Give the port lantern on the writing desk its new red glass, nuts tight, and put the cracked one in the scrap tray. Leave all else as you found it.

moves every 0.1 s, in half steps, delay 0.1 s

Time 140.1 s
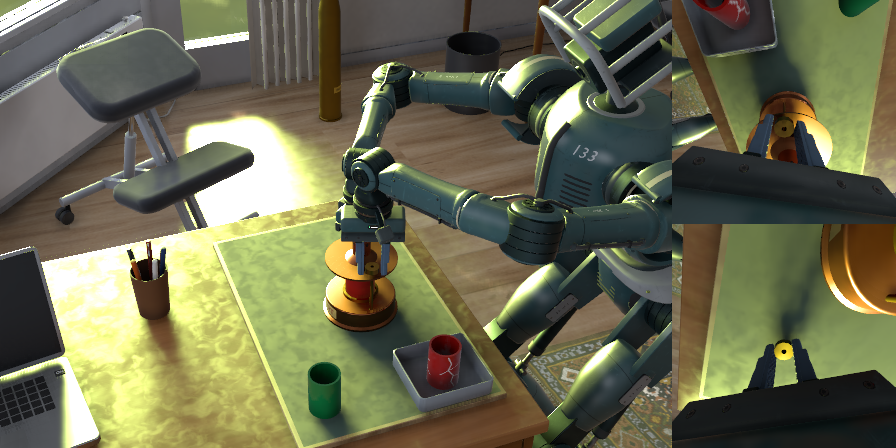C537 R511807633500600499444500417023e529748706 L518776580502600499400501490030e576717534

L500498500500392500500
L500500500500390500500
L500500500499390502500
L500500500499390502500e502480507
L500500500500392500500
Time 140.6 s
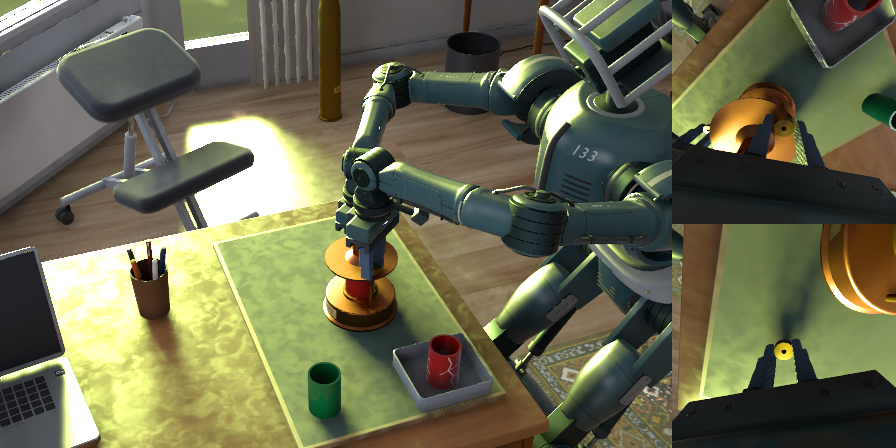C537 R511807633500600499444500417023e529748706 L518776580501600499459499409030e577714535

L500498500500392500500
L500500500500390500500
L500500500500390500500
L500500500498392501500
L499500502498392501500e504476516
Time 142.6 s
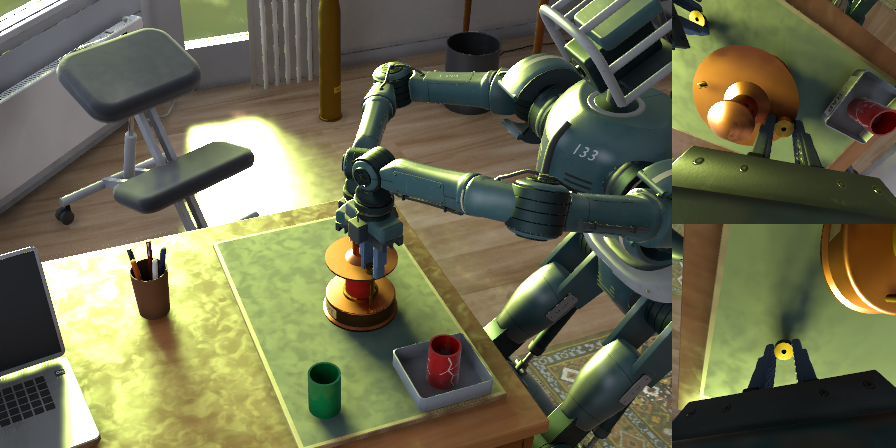C537 R511807633500600499444499417023e529748706 L518776580501600498551498414025e578709537

L498500499500610500500
L498500499502610501500
L498500501502610499500
L498500501500610500500e499510498
L498500501502610501500
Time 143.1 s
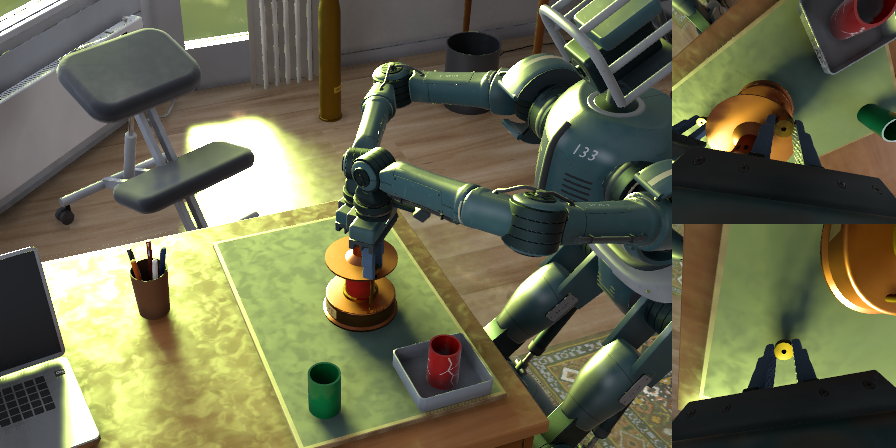C537 R511807633500600499444500417023e529748706 L518776580501600498451499413025e577715535

L499500502502610499500
L499500502501610498500
L499500502501610498500
L499500502502610499500
L501500502501608498500e498508499
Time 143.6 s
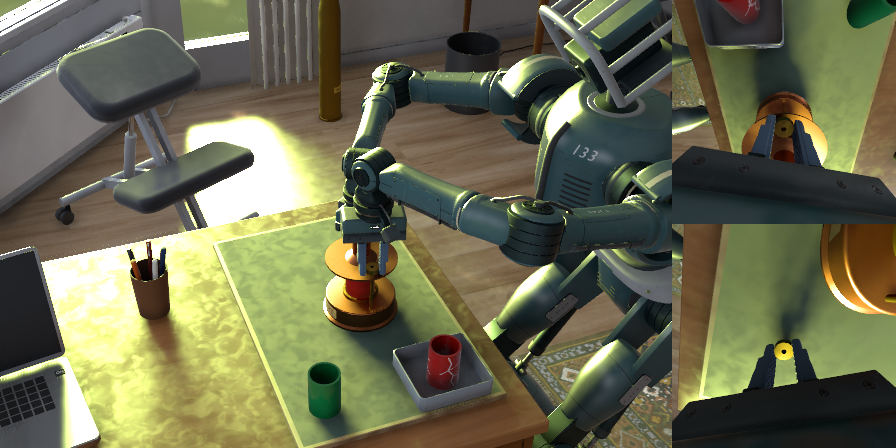C537 R511807633500600499444500417023e529748706 L518776579501600498400501499025e576718534

L501500502501610498500
L501500502501610498500
L501500502501610498500
L502500501501610498500
L502502501499610498500
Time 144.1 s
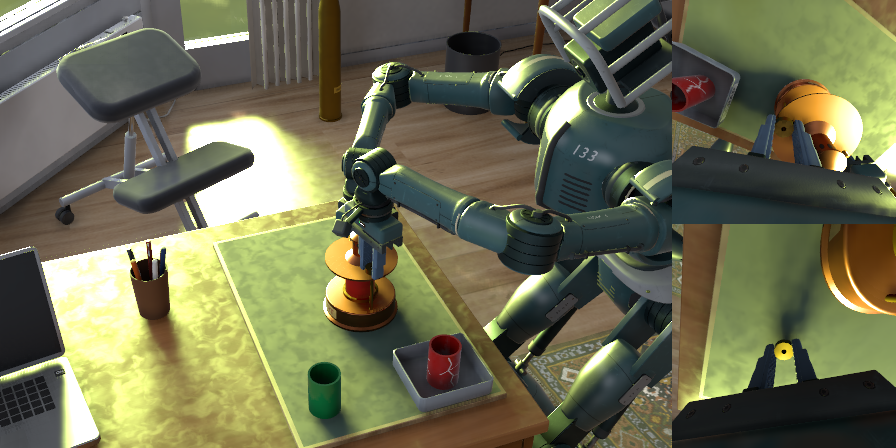C537 R511807633500600499444500417023e529748706 L518776580500600499449501586025e576721533

L502502501499610498500e497504503
L502502501499600498500
L502502501499564498500
hold
hold
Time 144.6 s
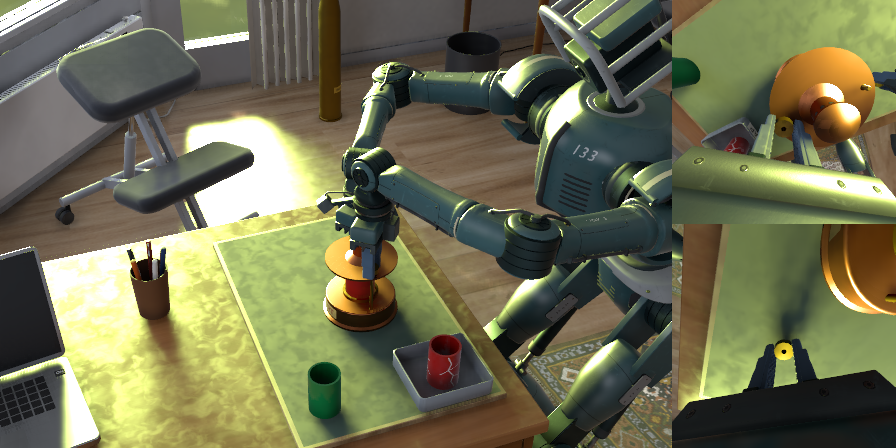C537 R511807633500600499444500417023e529748706 L518776580501600499535501594025e575723533

L502500499
R500496500 L502500499500500500510
R500480500500498500500 L502500499500498500506
R498464499500494500500 L502500501500486500500
R493460502500484500500 L500500500500448500500
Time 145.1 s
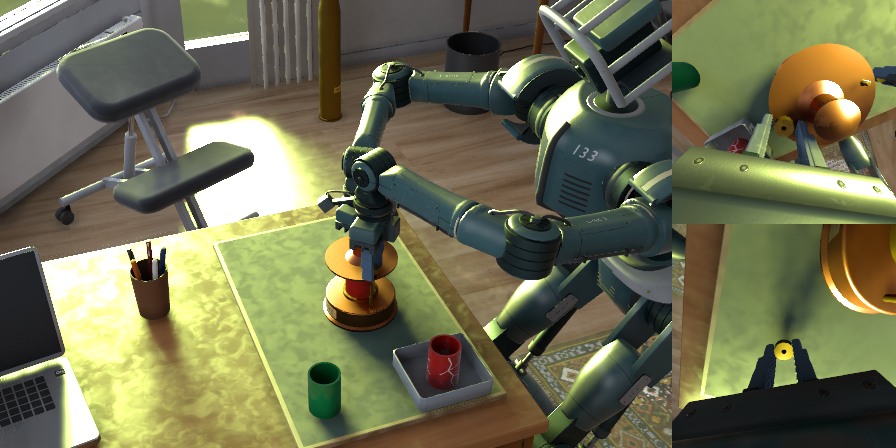C537 R511805633500600499444499417023e529747706 L518776580501600499536501593031e576723533

R489462503500472500500 L500500500500410500500
R487464502500466500500 L500500500500394500500
R487466500500464500500 L500500500500390500500
R487466500500466500500 L498500499500390500500e501484504
R487466502500466500500 L498500499500390500500
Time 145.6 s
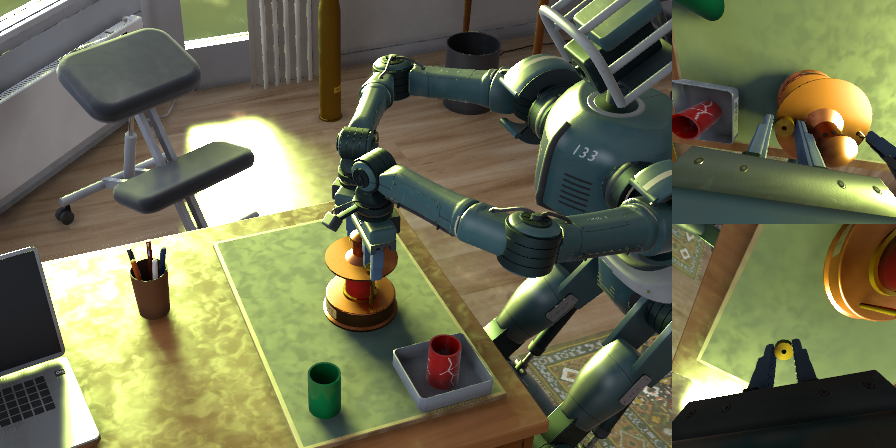C537 R508794633500600499467499405023e528743706 L518776580501600499459501591031e576722533

R487466502500464500500 L500498500500390500500
R487468502500464500500 L502500501498392501500
R487466500502466501500 L500500500498392501500
R487466502500466500500 L499500502500390500500
R487466502500464500500 L500500500500390500500
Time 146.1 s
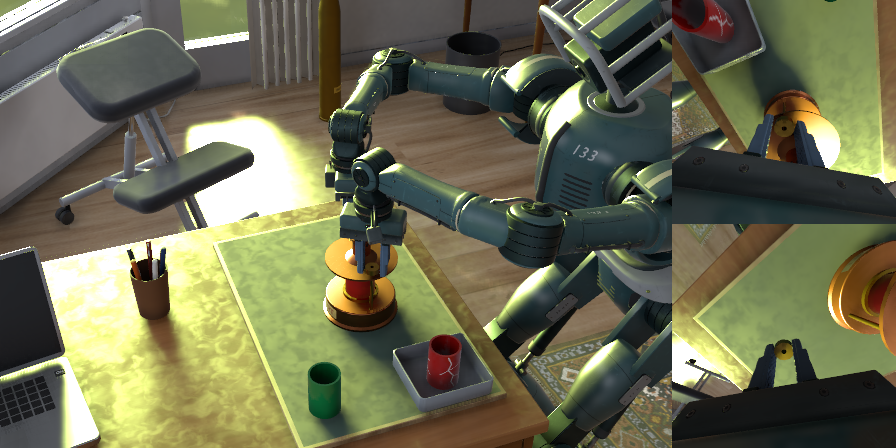C537 R505785634500600499500499400023e528739705 L518776580501600498401501511031e576718534

R487466502500466500500 L500500500499390502500e503484503
R487468500500466500500 L500500500499390502500
R487468502499466502500 L500500500500392500500
R487466502500464500500 L500500500500390500500
R487466502500464500500 L500498500499390502500
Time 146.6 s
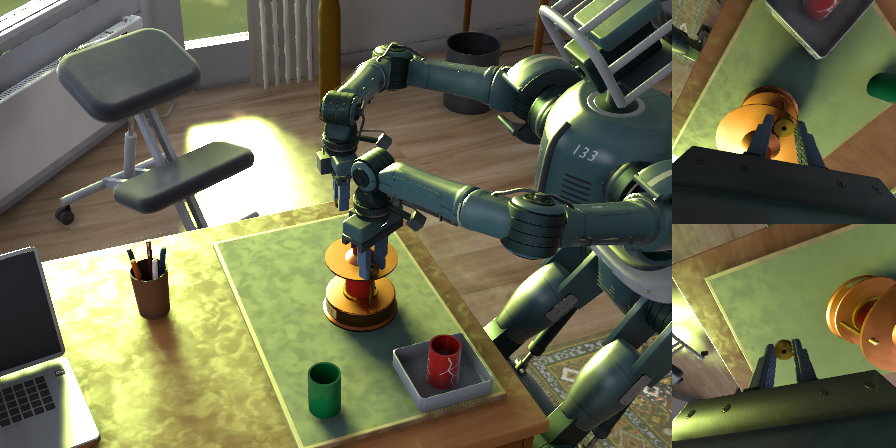C537 R501776634500600499534499406023e527735704 L518776580501600499441500419031e577715535

R487466500500466500500 L500500500499392502500e504478507
R487468502502466501500 L500500500500392500500
R487466502500466500500 L500498500500390500500
R487466500500466500500e500478494 L500500500500390500500
R489470501500468500500e501474496 L500500500498390499500
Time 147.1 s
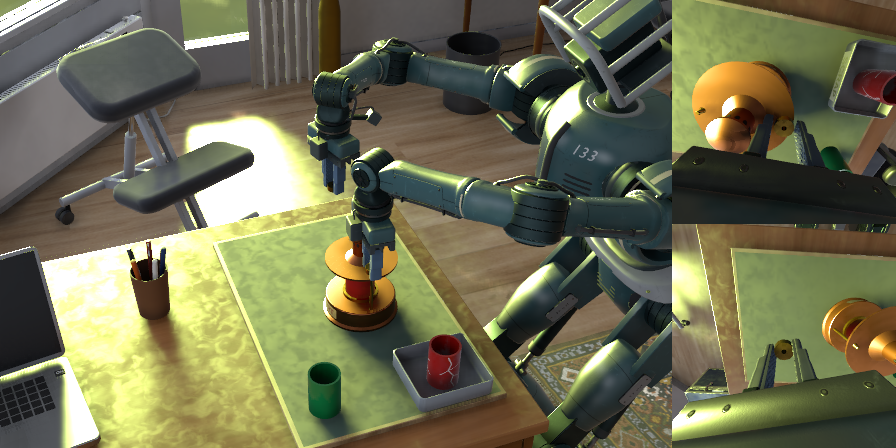C537 R497766635500600499563499422023e527732701 L518776580501600499540499408031e577710536

R489476501500474500500e503470497 L500500500499390502500
R491482501500482500500 L500500500499390502500
R496488501499488502500 L500500500500392500500
R498494499500494500500 L499498502500392500500
R499498502500498500500 L500500500500398500489
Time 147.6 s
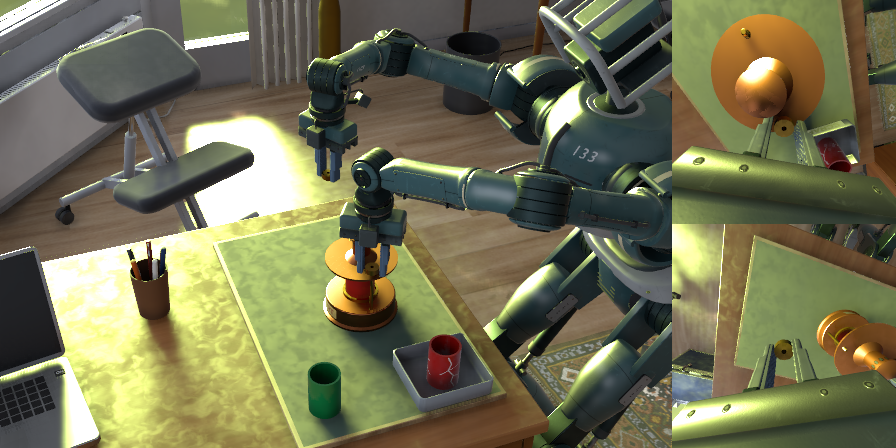C537 R495760635500600499579499438023e527726700 L518776580501600499599499489031e578706539

R500498500 L500500500500440500500
L500500500500492500500
L500500500500548500500
L500500500500590500500e497510491
L500500500500606500500
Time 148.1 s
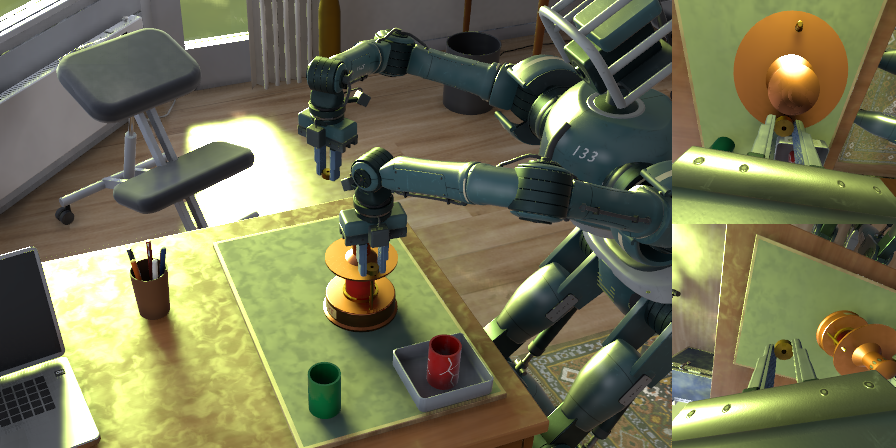C537 R495760635500600499579499439023e527726700 L518776580501600499596499528025e579704540

L500500500500610500490
L500500500501610498500
L500500500501610498500
L500500500501608498500
L500500500501610498500
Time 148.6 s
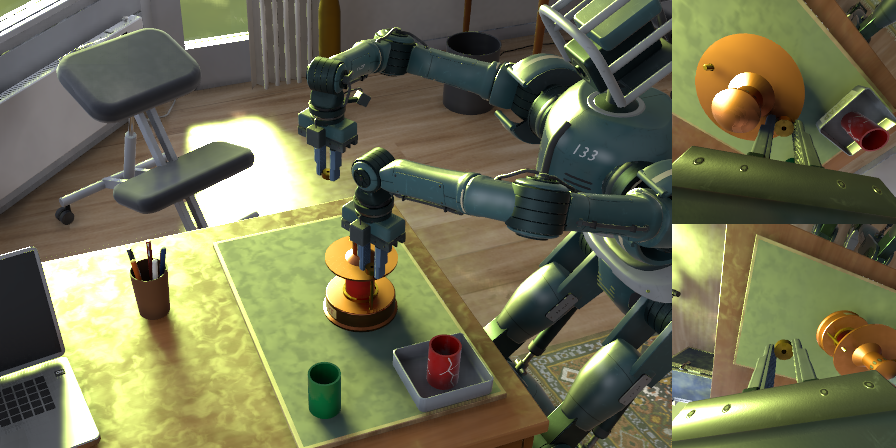C537 R495760635500600499579499439023e527725700 L518776580501600499567499426025e578709537

L500500500500610500500
L500500500500608500500
L500500500500610500500e499508498
L500500500501610498500
R500500500 L500500500501610498500
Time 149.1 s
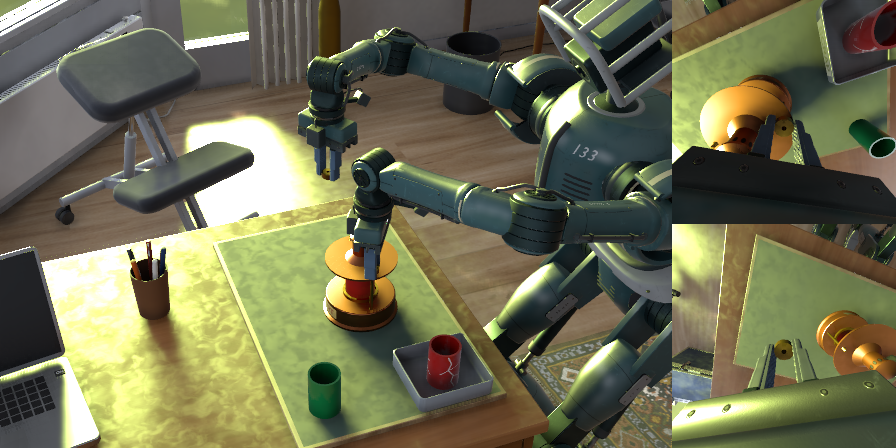C537 R495760635500600499579499439023e527726700 L518776580501600499470499405025e577713535

L500500500500610500500
L500500500501610498500
L500500500501610498500
L500500500501608498500
L500500500501610498500
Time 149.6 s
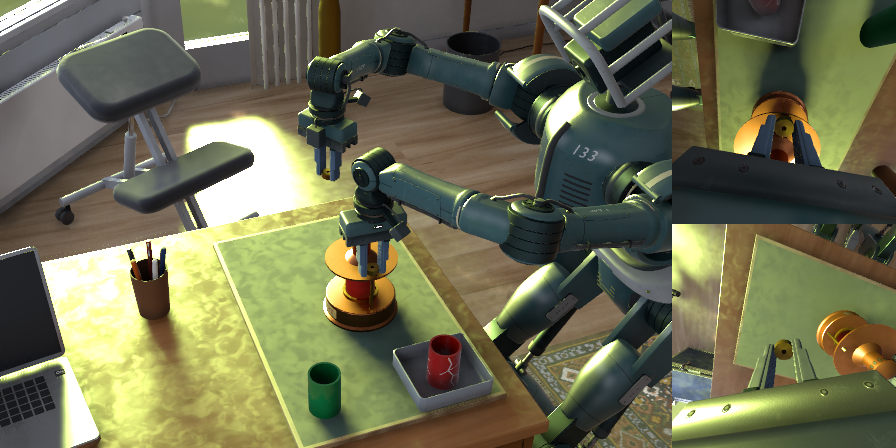C537 R495760635500600499579499439023e527726700 L518776580501600498403500478025e576718534

L500502500501610498500
L500502500501610498500e498506499
L500502500501608496500
L502502501501610498500
L502502501501610498500
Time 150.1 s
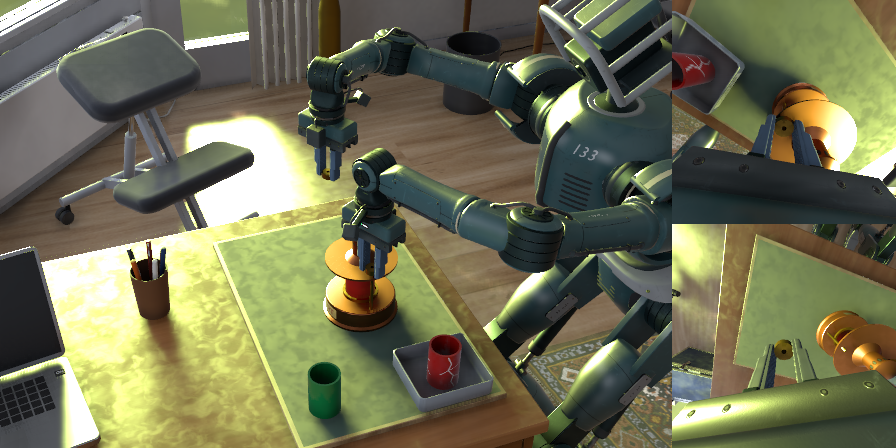C537 R495760635500600499579499439023e527725700 L518776580500600499432501573025e576720533

L502502501501610498500
L500502500501610498500
L500502500501602498500
L500502500500564500500
hold
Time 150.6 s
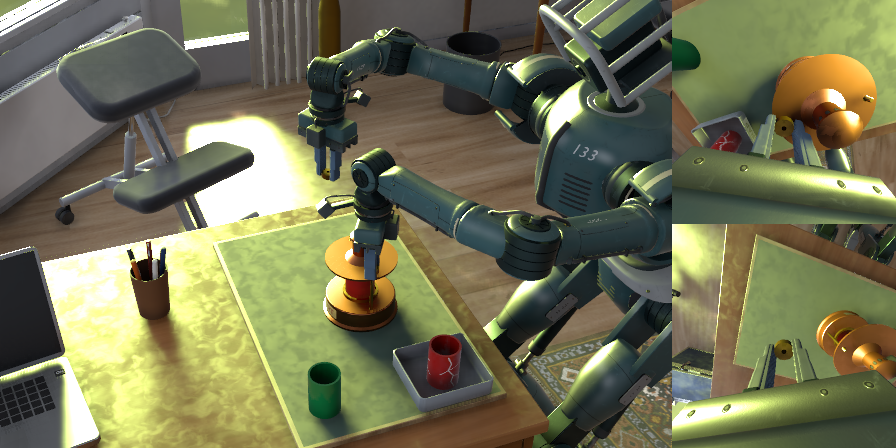C537 R495760635500600499579499439023e527725700 L518776580501600499526501596025e575724533

hold
hold
L500502500500496500510
L500502500500486500505
L500500500500450500500
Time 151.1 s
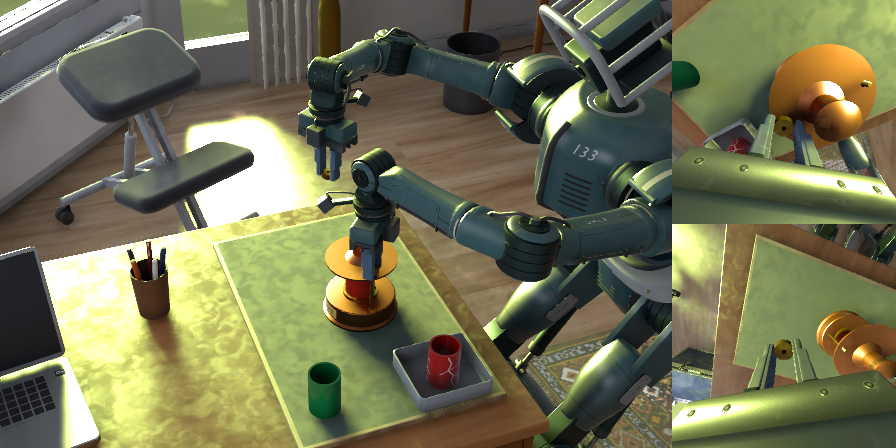C537 R495760635500600499579499439023e527725700 L518776580501600499534501594031e575724533

L502498501500412500500e501486502
L500498500498392499500
L500500500498390501500
L500500500499392502500
L500500500499390502500
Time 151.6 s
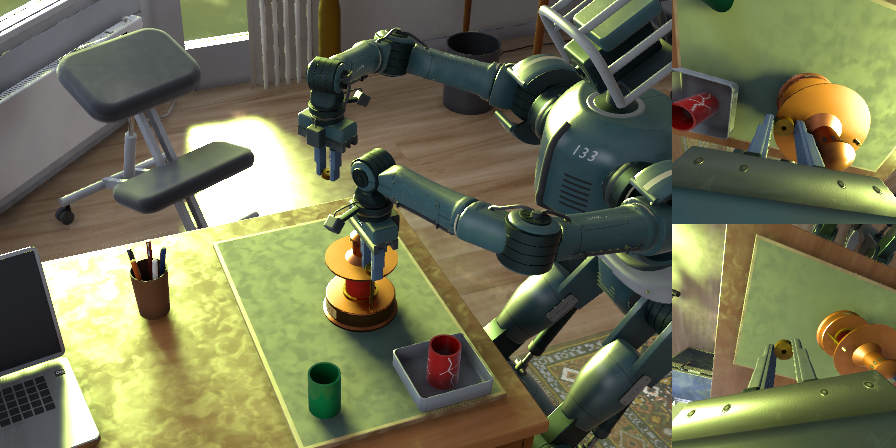C537 R495760635500600499579499439023e527726700 L518777580501600498450502586030e576722533

L500500500500390500500
L500500500500390500500
L500500500499390502500e503480503
L500500500499390502500
L500498500500392500500
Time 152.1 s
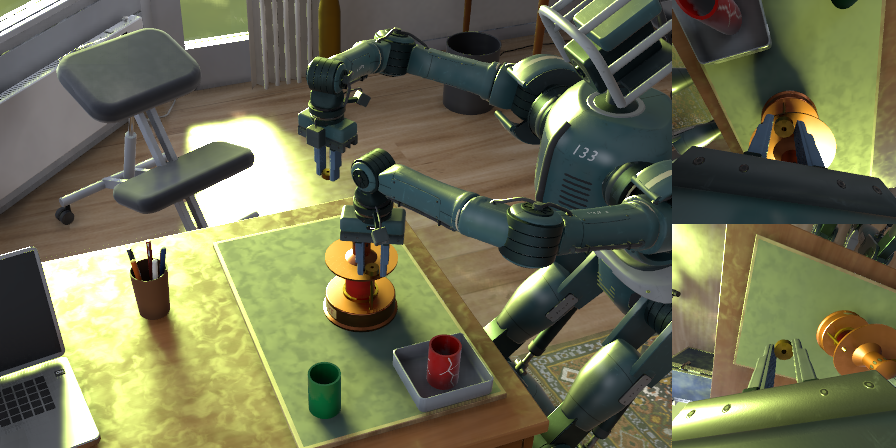C537 R495760635500600499579499439023e527726700 L518776580501600498400501500030e576719534

L500500500500390500500
L500500500499390502500
L499500502499392502500
L500500500500390500500
L500500500500390500500
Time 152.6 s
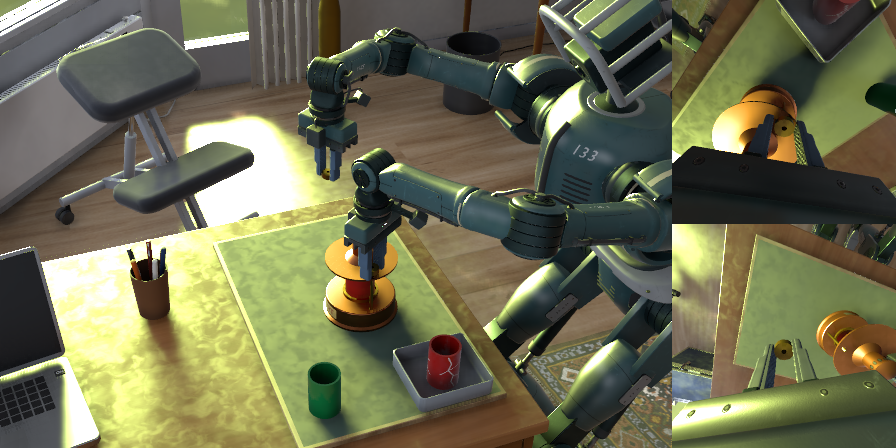C537 R495760635500600499579499439023e527726700 L518777580501600499449500414030e577715534

L500498500499390502500e505480506
L500500500500390500500
L500500500500390500500
L500500500500392500500
L500500500500390500500
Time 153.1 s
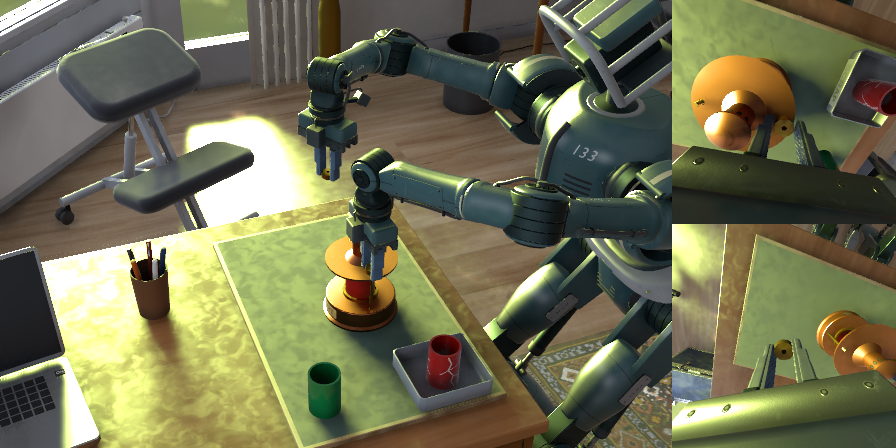C537 R495760635500600499579499439023e527726700 L518777580501600499549499413030e577711536

L500500500498390499500e504476514
L499500502498390499500
L500498500499390502500
L500500500499390502500
L500500500500398500489
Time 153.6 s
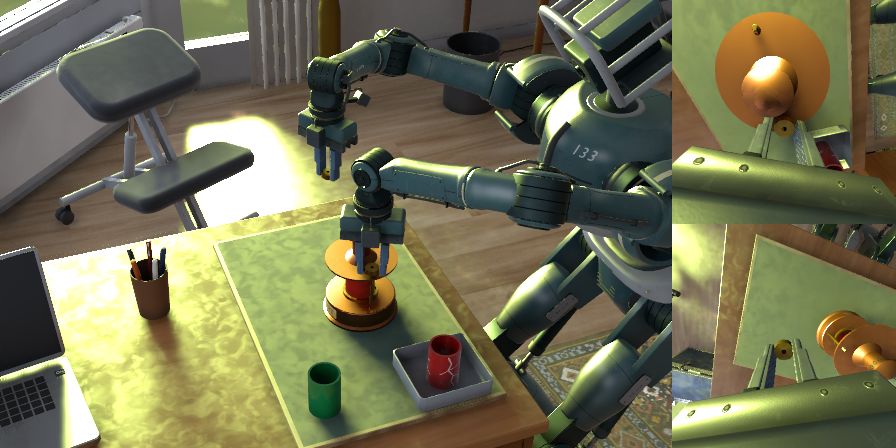C537 R495760635500600499579499439023e527726700 L518776580501600499600499499030e578706539

L500500500500440500500
L500500500500492500500
L500500500500548500500
L500500500500590500500
L500500500501608498500
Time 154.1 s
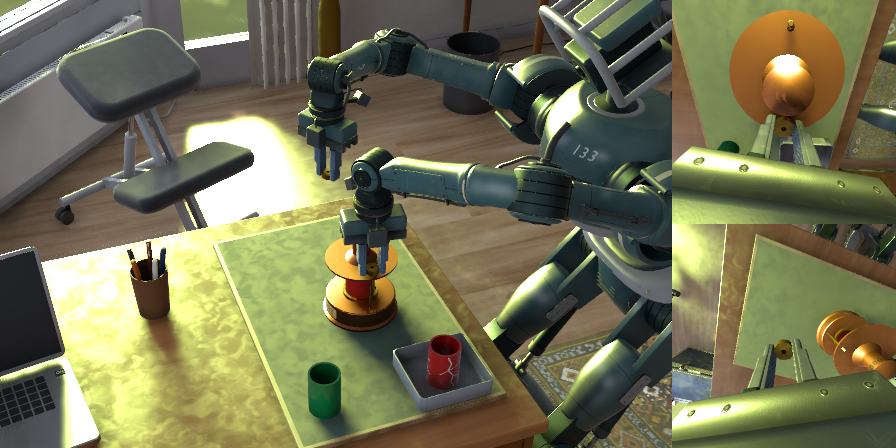C537 R495760635500600499579499439023e527726700 L518776580501600499599499511025e578704540

L500500500501610498490
L500500500500608500500
L500500500501610498500
L498500499501610498500e498514493
L498500499501610498500
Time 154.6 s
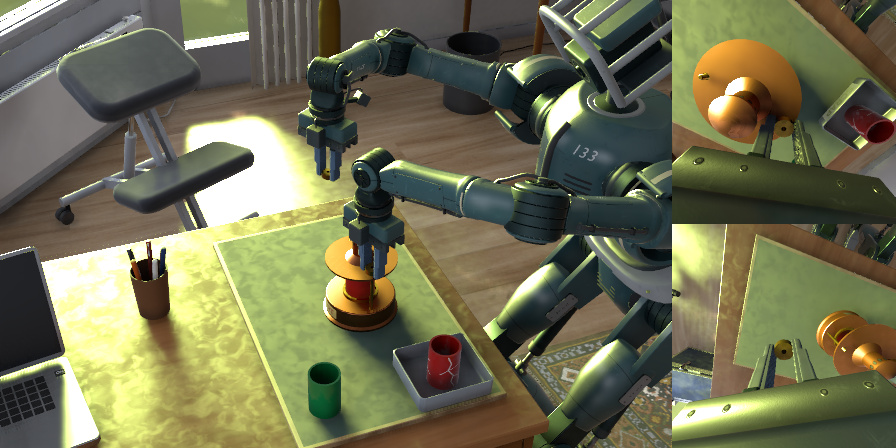C537 R495760635500600499579499439023e527726700 L518776580501600499567498426025e577710537

L498500499500610500500
L498500499500610500500
L498500499500610500500
L498500499501610498500
L499500502501608498500
